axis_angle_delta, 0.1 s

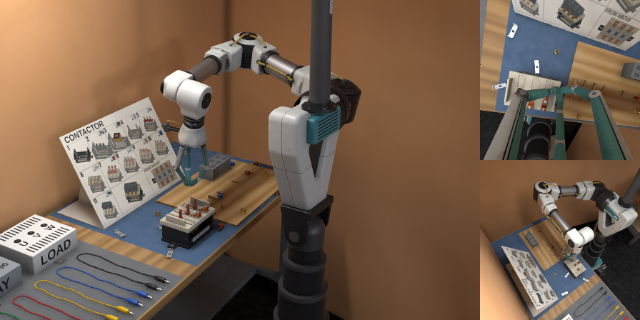R 390 33 959, 16 -9 -98, -19 -98 6, 0, tips 0 -6 200, 5 3 200, -5 3 200. Base. Camera -787 1449 1886, 52 -74 -42, -81 -58 2

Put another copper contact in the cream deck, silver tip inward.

position: -0.3 0.3 0.1; rotation: -0.55 -0.83 0.08 0.3; thumb: 0.0 0.5 -0.2; index: -0.7 -0.4 -0.3; middle: 0.7 -0.5 -0.3
base: -3.8 1.5 0.0
